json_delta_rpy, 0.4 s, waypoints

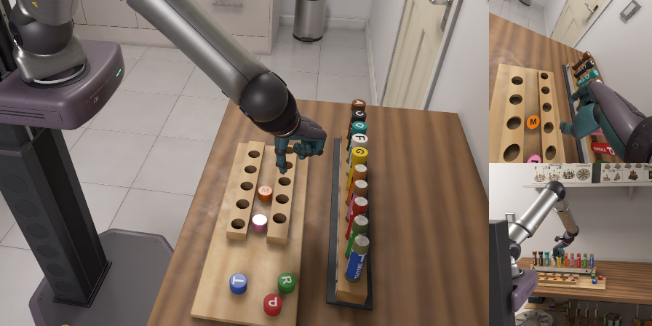R 591 -88 122, 0 0 -100, 56 83 0, 27, tips 15 18 124, 15 77 126, 6 43 74, -10 40 66, -21 39 59. Base. Camera 613 -753 685, -14 74 -65, 98 18 -1

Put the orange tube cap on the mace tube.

{"arm": {"position": {"x": -54.3, "y": -2.7, "z": -64.5}, "rotation": {"roll": 0.0, "pitch": -0.1, "yaw": 25.3}, "thumb": {"thumb_x": -0.7, "thumb_y": 0.1, "thumb_z": 0.3}, "index": {"index_x": -0.1, "index_y": 0.7, "index_z": 0.0}, "middle": {"middle_x": 0.0, "middle_y": 0.1, "middle_z": 0.2}, "ring": {"ring_x": -0.1, "ring_y": 0.3, "ring_z": -0.5}, "little": {"little_x": 0.3, "little_y": -0.1, "little_z": 0.0}}, "base": {"forward": 0.1, "left": 0.0, "turn_left": 0.0}}
